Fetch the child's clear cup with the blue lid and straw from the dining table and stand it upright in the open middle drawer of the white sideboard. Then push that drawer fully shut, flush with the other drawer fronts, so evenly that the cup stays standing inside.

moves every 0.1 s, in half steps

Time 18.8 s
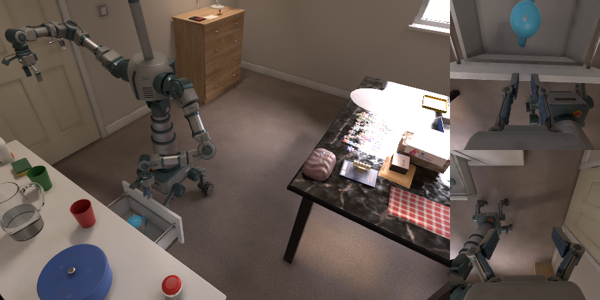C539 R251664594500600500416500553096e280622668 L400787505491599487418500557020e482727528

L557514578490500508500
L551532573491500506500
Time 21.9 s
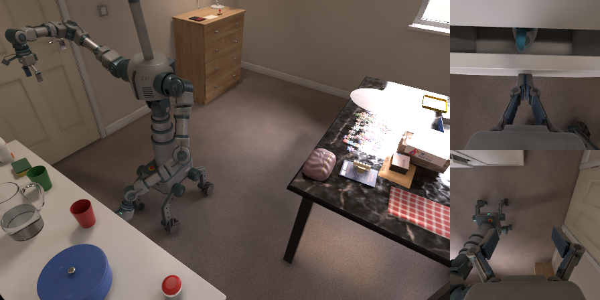C539 R251664594500600500416500553096e280622668 L367809458468583455418500558001e447733524

L474490456
L475490461
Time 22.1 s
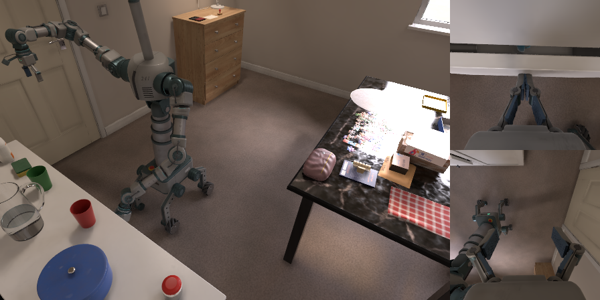C539 R251664594500600500416500553096e280622668 L365809455468583454418500558000e442731522

L480492466
L483492470
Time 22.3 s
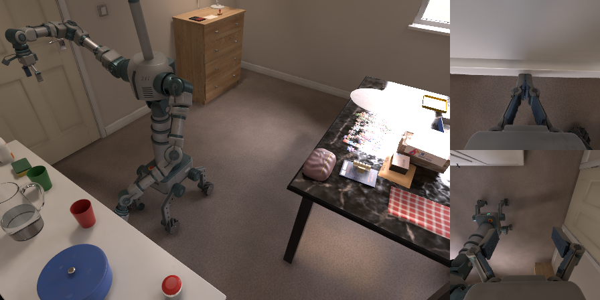C539 R251664594500600500416500553096e280622668 L363809452468583454418500558000e438730521

L488492477
L493492484
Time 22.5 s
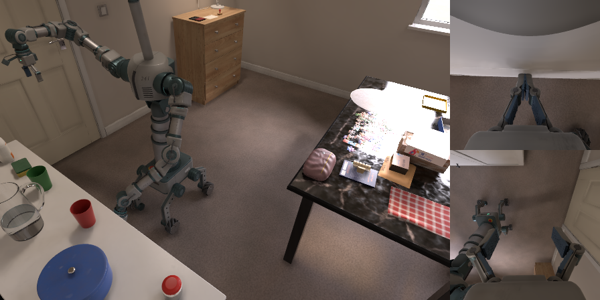C539 R251664594500600500416500553096e280622668 L362809450468583454418500558000e436729521

hold
hold
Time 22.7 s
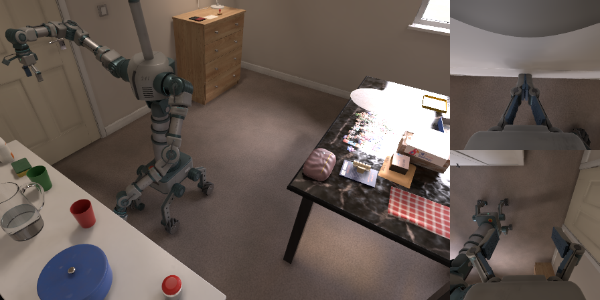C539 R251664594500600500415500553096e280622668 L362809450468583454418500558000e436729521

L510486510495500503511
L528478538495500503540
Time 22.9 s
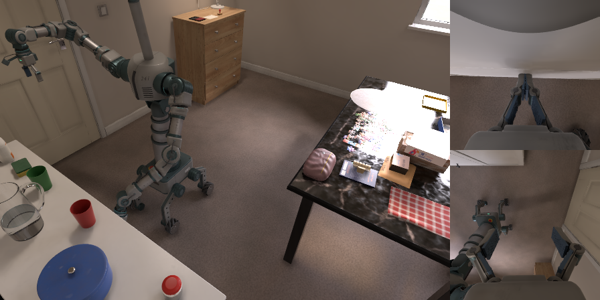C539 R251664594500600500415500553096e280622668 L362808450467582453418500558003e438730521

L548474568498500500540e596520520
L555464575500500500540
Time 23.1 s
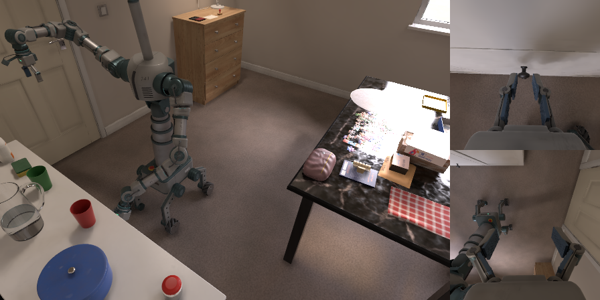C539 R251664594501600501416500554096e280622668 L367805457467582453418501557039e449732523

L557460578500500500540
L551456575500500502540
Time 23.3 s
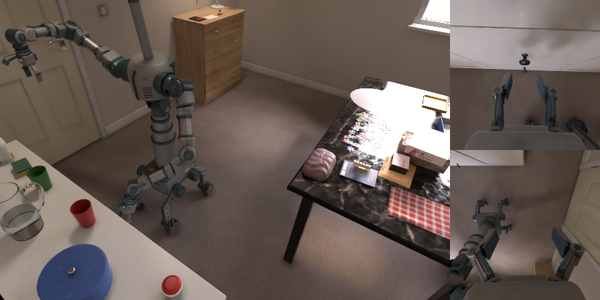C539 R251664594500600500416500553096e280622668 L373801465467582453418501557056e460733526

L546454568500500502540
L539458554
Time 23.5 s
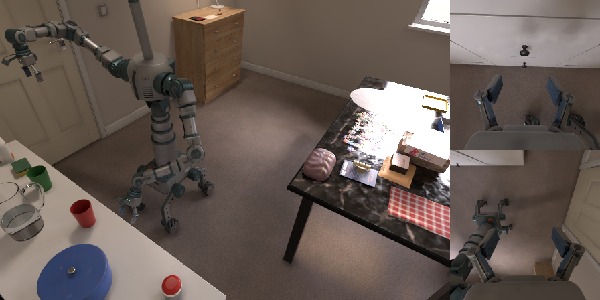C539 R251664594500600500416500553096e280622668 L378796473467581452418500557092e469733529

L524476533
L510490512
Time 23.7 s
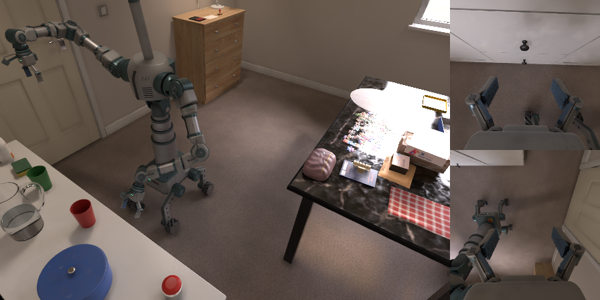C539 R251664594500600500416500554096e280622668 L381793477467581452418500557095e473733530

hold
hold
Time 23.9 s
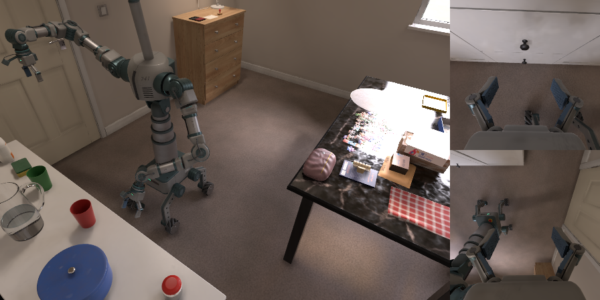C539 R251664594500600501416500553096e280622668 L381793477467581452418500557095e473733530

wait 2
L502498500
L502500500
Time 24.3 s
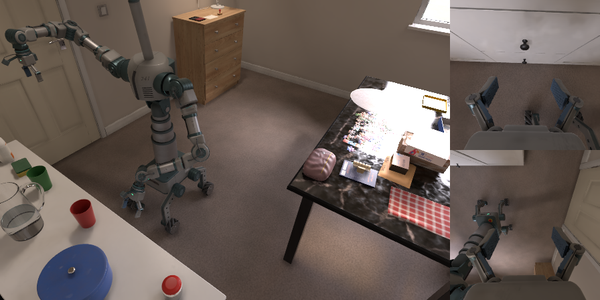C539 R251664594500600500416500553096e280622668 L381793477467581452418500557095e473733530

hold
L500498500
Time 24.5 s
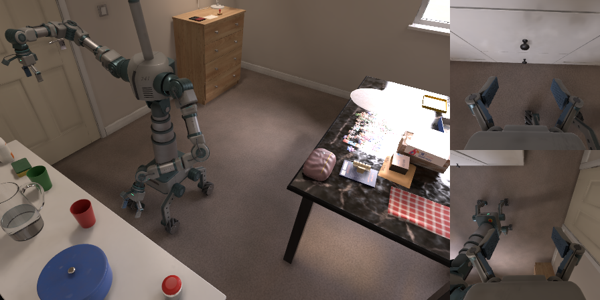C539 R251664594500600500416500553096e280622668 L381794477467581452418500557095e473733530

hold
hold
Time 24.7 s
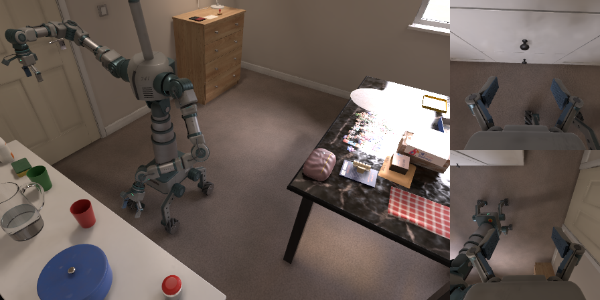C539 R251664594500600500416500553096e280622668 L381794477467581452418500557095e473733530

hold
hold
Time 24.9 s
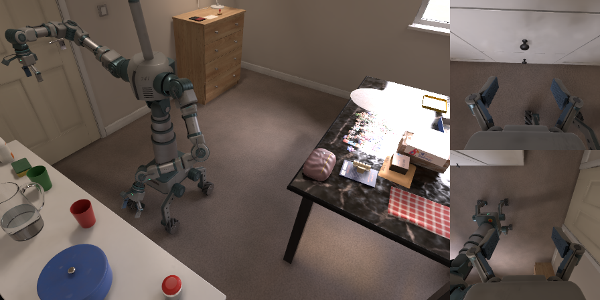C539 R251664594500600500416500553096e280622668 L381794477467581452418500557095e473733530

hold
hold
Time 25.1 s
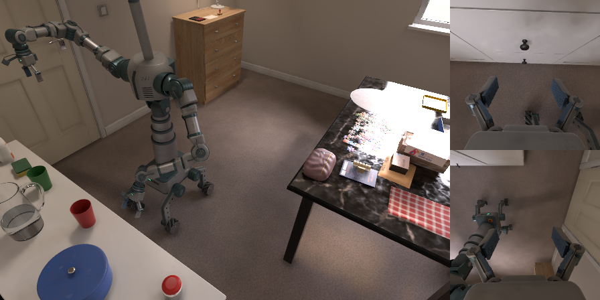C539 R251664594500600500416500553096e280622668 L381793477467581452418500557095e473733530

done
